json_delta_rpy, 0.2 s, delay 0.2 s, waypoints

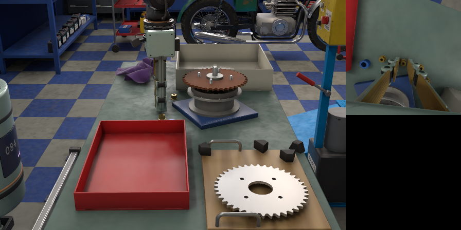R 542 224 29, 0 0 -100, -16 99 0, 27. Camera 635 -1069 561, -4 91 -41, 100 4 -1

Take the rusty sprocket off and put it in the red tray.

{"arm": {"position": {"x": 5.5, "y": -5.5, "z": 42.5}, "rotation": {"roll": -0.1, "pitch": -0.1, "yaw": 0.1}, "grip": 0.14}}
